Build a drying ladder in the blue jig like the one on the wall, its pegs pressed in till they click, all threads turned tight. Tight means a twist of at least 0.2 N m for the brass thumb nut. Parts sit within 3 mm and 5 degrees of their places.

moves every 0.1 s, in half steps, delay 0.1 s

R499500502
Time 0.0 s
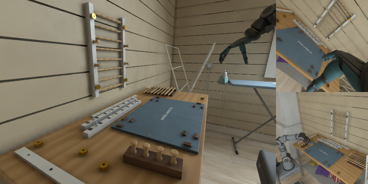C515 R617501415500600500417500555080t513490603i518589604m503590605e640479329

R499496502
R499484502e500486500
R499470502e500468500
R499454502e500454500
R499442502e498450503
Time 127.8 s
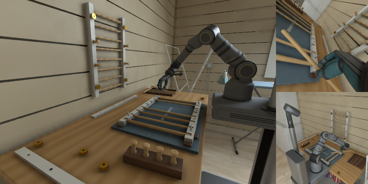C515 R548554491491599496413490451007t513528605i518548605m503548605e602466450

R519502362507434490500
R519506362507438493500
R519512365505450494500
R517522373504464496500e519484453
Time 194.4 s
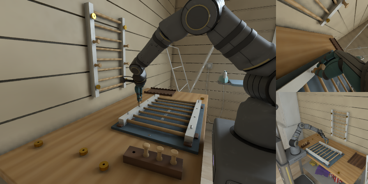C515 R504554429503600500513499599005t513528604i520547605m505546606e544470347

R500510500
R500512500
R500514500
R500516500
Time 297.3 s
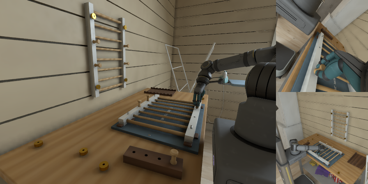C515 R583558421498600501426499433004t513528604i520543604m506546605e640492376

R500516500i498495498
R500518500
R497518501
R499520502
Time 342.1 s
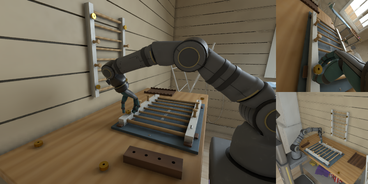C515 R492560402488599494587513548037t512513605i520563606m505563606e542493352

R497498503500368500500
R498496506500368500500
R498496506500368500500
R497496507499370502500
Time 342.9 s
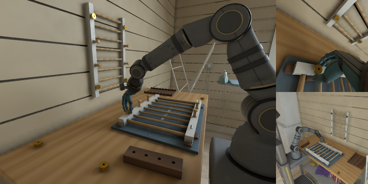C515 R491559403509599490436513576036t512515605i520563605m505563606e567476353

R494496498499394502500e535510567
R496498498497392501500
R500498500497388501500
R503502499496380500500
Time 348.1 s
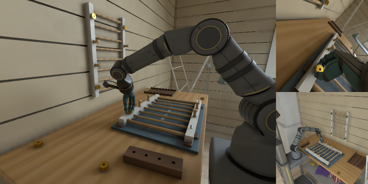C515 R491560403493599490554513583019t512523605i520554605m506555606e550484348

R502502496500552500500i499491497
R502502496498546499500
R501502498498544499500
R501502498497550501500
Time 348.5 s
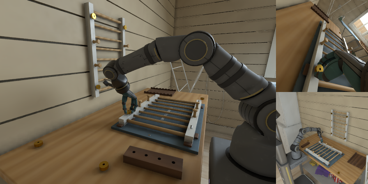C515 R491560402490599493580512559018t513523604i521554605m506555606e544491350

R503502499499576502500
R503500499499606502500
R500500500500618500500
R499502502498608499500
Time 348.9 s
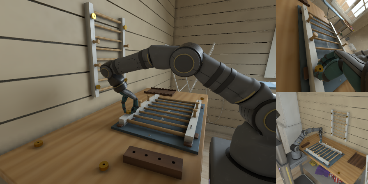C515 R492560402487599500599513510018t512523604i521553605m506555606e539499355

R499500502498570499500t501513496i498494498m499491496
hold
R502500501500508500500t502516495i499494498
Rt501514496i499495498m500492497
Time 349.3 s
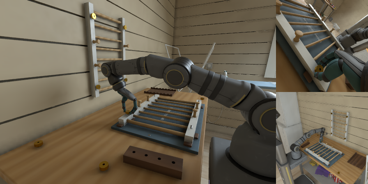C515 R491560403488599504595513470019t512522605i520553605m505554605e537510363

hold
Rt501511497i499496499m500494498
Rt500504499i500499500m500498499
Rt500499500i500501500m500501500
R500498500499498502500t500499500i500501500m500501500
R499498502499490502500t500499500i500502500m500502500
R502498501500460500500t500498500i500502500m500502500
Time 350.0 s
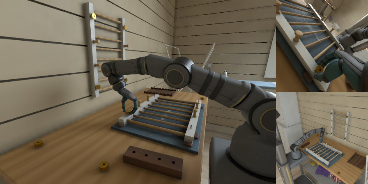C515 R491560403488599504595513470022t512520605i520554605m505555605e537509363

R504498502500426500500t500495500i500506500m500506500
R503496499500394500500t500494500i500508500m500507500
R500496500500378500500
R498498499501370498500t501499500
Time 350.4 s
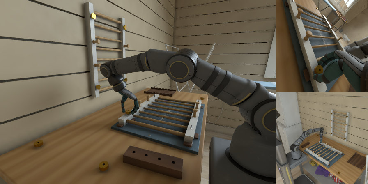C515 R492560403487599499599513509031t512516605i520560605m505561605e538501357

R496500500501368498500
R496498500500366500500e566424474
R496498500500366500500
R497496501500368500500
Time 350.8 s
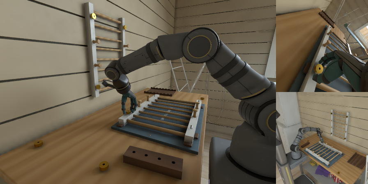C515 R491560402493599490559513580036t513515605i520563605m505564605e547487348

R498498504500368500500
R498496506500370500500
R497496507500374500500
R495496507499380502500
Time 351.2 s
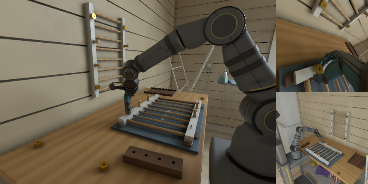C515 R491559402503599488479513597036t513515605i520563605m505564605e560477349

R496496505499388502500
R496496500500392500500
R496496498500394500500
R496496498498392499500
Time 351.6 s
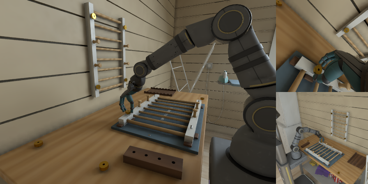C515 R490559403511599494419513558036t513515605i520563605m505564605e568475356

R501500498496390500500
R503502499496382500500
R506506501496374500500e505558591
R506506501497368501500
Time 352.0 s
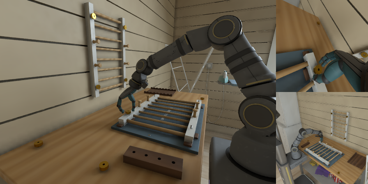C515 R491559402514599503401514492036t513515605i520563605m505564605e572480368

R506506501497368501500
R503504497498368499500
R502504496500368500500
R502502496500366500500
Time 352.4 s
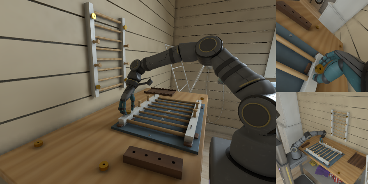C515 R491559403508599511441514421036t513515605i520563605m505564605e567493382

R502500496501368498500
R499500497501378498500
R498500499501394498500
R500500500499432497500
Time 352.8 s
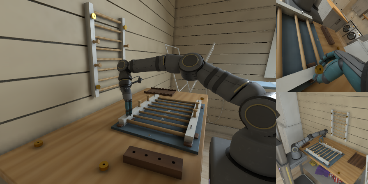C515 R491560402497599513519514403036t513515605i520563605m505564605e553508383

R500498500501468498500
hold
hold
hold
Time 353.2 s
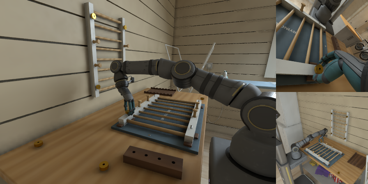C515 R491560402493599512547513413036t513515605i520563605m505564605e546513379

R500500500t500504500i500498500m500497500
R500502500499502497500t500506500i500496500m500495500
Ri500496500m500495500
R500500500500502500500t500505500i500496500m500495500
R500498500500504500500t500505500i500496500m500495500
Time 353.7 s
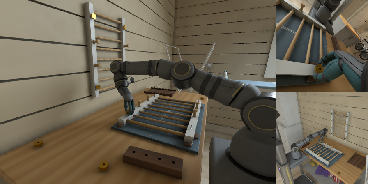C515 R491560402495599512547513413027t513520605i520560605m505560605e546514379

R501498498500512500500t499500500i500496500m500495500
R502498496500542500500t500499500i500496501m500495500
R502498496502578501500i500496500m500500499
R501500498502610501500t500503499i499500500m500499499
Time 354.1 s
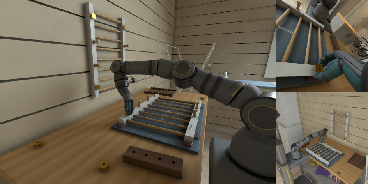C515 R491560402496599512538513408023t513520605i520556605m505555606e548512380

R501502503499626502500t501511498i499498499m500496498
R500502504499634502500t502518495i499495498m500492497
R502500505499636502500t503521494i499492498m500490497
R500500504500638500500i499492497
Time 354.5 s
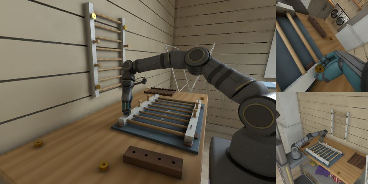C515 R491560402505599513466514407020t511522604i519555605m505554605e562499384

R499498506500638500500i499491497m499490496
R499496506500636500500
R498494504502630501500
R497492501502620501500
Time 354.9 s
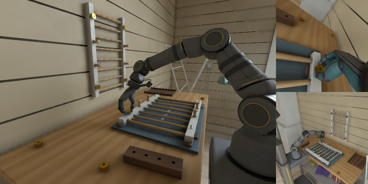C515 R491560403513599504407514466018t511523604i520555605m505554605e572484375

R497492501502612501500
R497492503502604501500
R498492504502600501500
R498494504502598501500
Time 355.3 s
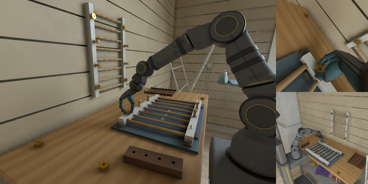C515 R491560403513599494408514537018t511523604i520555605m505554605e570477361

R500496504502600501500
R500496504503608499500
R503496503503616499500
R503498497503626499500
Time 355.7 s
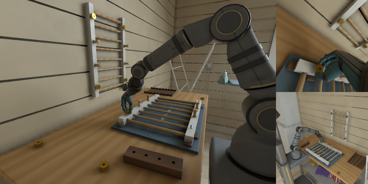C515 R491560403507599487449514585018t511523604i520555605m505553605e564476351

R505500493504632500500
R503502493503634497500e430548496
R501502492503636499500
R501502494501636498500
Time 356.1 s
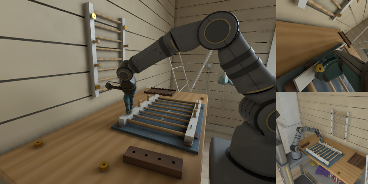C515 R491560402496599487527513595018t512523604i520555605m505554605e553482347

R501502494501636498500
R500500496500636500500
R501500498500634500500
R500498500500624500500
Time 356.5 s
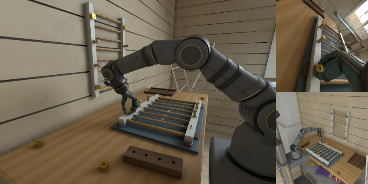C515 R491560402488599495591513540018t512524604i520555605m505553605e541496352

R499498502500608500500
R499498502500570500500t502515496m500491497
Rt503517494m500490496
R502498501t502515496i498492498m500492497
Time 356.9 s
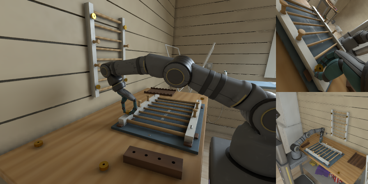C515 R491560402488599504596513473018t512523604i520555605m505553605e536509362

Rt502512496i499493498m500493497
R502498501500500500500
Rt501510498i499495499m500495498
Rt500504500i499499500m500498500
Rt500500501i500501500m500501500
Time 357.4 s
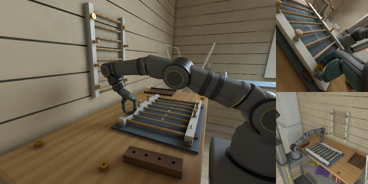C515 R491560402488599504595513470020t512521605i520555605m505554605e536510363

R500498500500498500500t500499500i500501500m500501500
R500498500500490500500i500502500m500502500
R502498501500460500500t500498499i500503500m500503500
R504496502499426502500t500495500i500506500m500507500
R504496500497394501500t500494500i500506500m500508500
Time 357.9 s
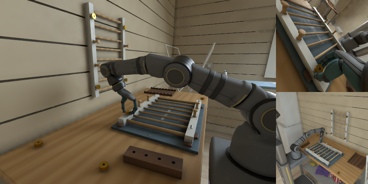C515 R491560402488599503598513485025t512520605i520558605m505557605e536508361

R503496499500378500500m500506500
R500498500501370498500
R497498501500368500500t501499500e558418462
R497498501500366500500
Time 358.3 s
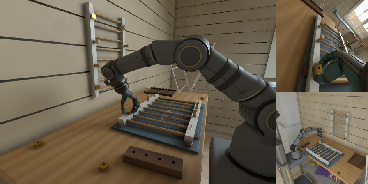C515 R491560402490599493581513557036t512515605i520563605m505564605e541494351

R497498501500366500500
R498498504500368500500
R498496506498370499500
R498494510498370499500
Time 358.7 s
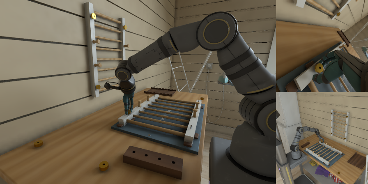C515 R491560402499599487510513599036t513515605i520563605m505564605e554481347

R496494509499374502500
R495496507499380502500
R494496504499388502500
R496496500499394502500
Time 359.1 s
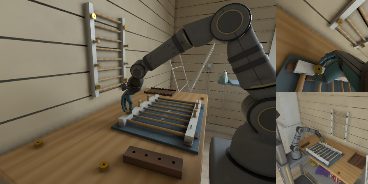C515 R491559403509599490437514576036t513515605i520563605m505564605e565476351

R496496498499396502500
R498498499497392501500
R498500499496388498500
R502502501496380500500
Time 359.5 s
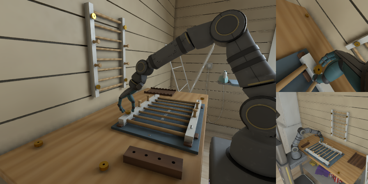C515 R490559403514599499403514519036t513515605i520563605m505564605e570477361

R505504498496374500500
R507506499497368501500
R505506498497368501500
R503506497497368501500
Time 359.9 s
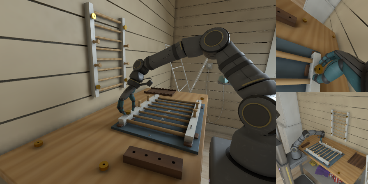C515 R491559403511599508419514443036t513515605i520563605m505564605e570486376

R503504497498368499500
R502502496500366500500
R502500496500368500500
R499500497498378499500
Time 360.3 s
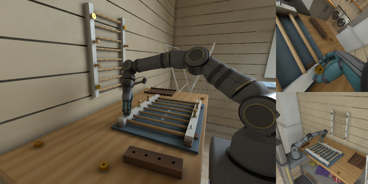C515 R491560402501599514489514401036t513515605i520563605m505564605e560501383

R498502499499394497500
R498502499501432498500
R500500500501468498500
hold
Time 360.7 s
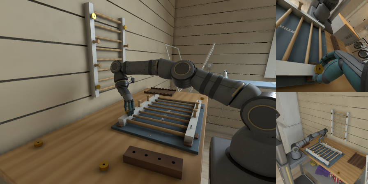C515 R491560402494599511546513412036t513515605i520563605m505564605e546513379

hold
hold
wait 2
R500498500502500501500t500506500i500495500m500495500
hold
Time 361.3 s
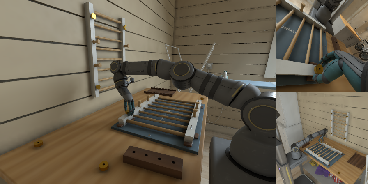C515 R491560402494599511547513413036t513515605i520563605m505564605e545514379

R502500501502502501500i500495500m500495500
R502500501t500505500i500495500m500495500
R502500501499504502500t500505500i500495500m500495500
R500498500499512502500t500500499i500495500m500495500
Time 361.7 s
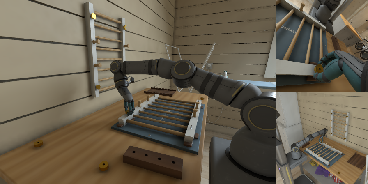C515 R491560402494599512547514413025t513520605i520558605m505558605e546513379

R501498498500542500500t500499500i500495500m500495500
R502498496500578500500t500503499i500499499m500499499
R503500499500610500500t501512498i499497499m500497499
R501500503499626502500t502520495i499495498m500495497e589428521
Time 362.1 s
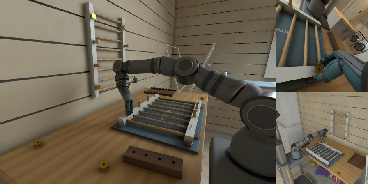C515 R491560402497599514525514404022t512519605i520554606m505554606e551509381

R500500504499634502500t503522493i499492497m500492496
R500500504499636502500i499492498m500491496
R499500506499638502500t504519494m499489496
R499498506499638502500m499489496
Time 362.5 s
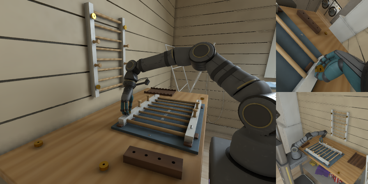C515 R491560402507599512447514417018t512523604i520553605m506555605e566495383

R499496506500636500500
R498494506500632500500
R496494505502622501500
R497492503502612501500
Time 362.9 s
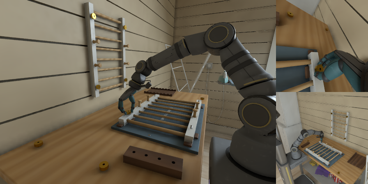C515 R491560403514599502402514486019t514523604i520554605m505555605e572481371

R497494503502602501500
R498494504501600503500
R500496504499598502500
R502496505500600500500t500518494i499491497
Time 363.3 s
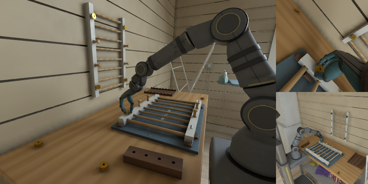C515 R490560403511599494415513551018t514523604i520554605m505555605e569476357

R502498505501606498500
R504498502503616499500
R505500498502626501500
R506502496502632501500
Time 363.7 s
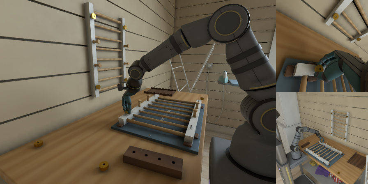C515 R491560403505599488465513593018t513523604i521553605m505555605e561477349

R505504493500636500500
R503504493500636500500
R503502493500636500500
R502502494500636500500
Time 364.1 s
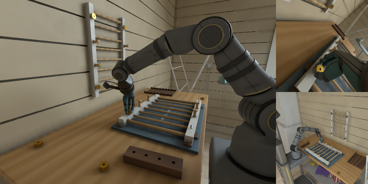C515 R491560402493599489547513587018t512523604i521553605m505555605e549485347

R502500496498636499500
R502500496497634501500
R501500498497624501500
R498500499499608502500
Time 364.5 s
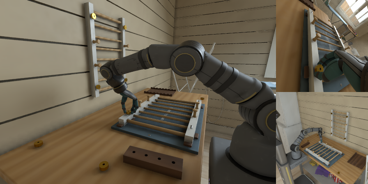C515 R491560402487599498597513520018t513524604i521554605m505555605e538500354

R497500501498570499500
Rt501512497i498493498m500491497
R500500500500508500500t501513497
hold
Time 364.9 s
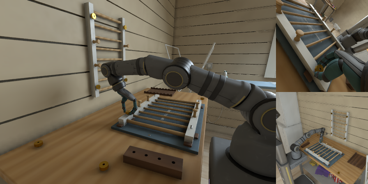C515 R491560403488599504595513471018t513523604i521554605m505555605e536510362

R500498500499500502500t501516495i498492497m500491496
Rt501513496i499494498m500493497
Rt500504499i500498499m500498499
Rt500499500i500501500m500501500
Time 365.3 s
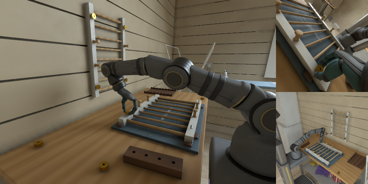C515 R491560402488599504594513470019t513523604i520554605m505555605e536510362

R500500500502496501500t500498500i500501500m500501500
R502500501502490501500t500498500i500502500m500502500
R502498501500460500500t500498500i500502500m500502500
R504494502500426500500t500495500i500506500m500506500
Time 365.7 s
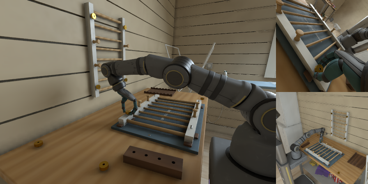C515 R491560402487599504596513474024t513520605i520556605m505557606e536509362

R503494499500394500500t499493500i500507500m500506500e521426446
R501494498500376500500t499496500
R499498497500368500500
R498498499500368500500
